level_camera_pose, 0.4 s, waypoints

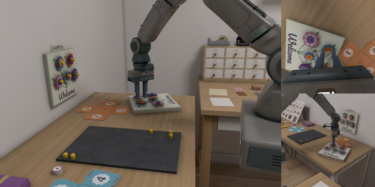R -5 313 1023, -1 100 1, -85 -1 -53, 26. Base. Camera 1175, -1 28 96, 100 2 0
R499578506499600501415499447026 B500500500

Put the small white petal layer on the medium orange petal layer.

R499580506499600501415499447025
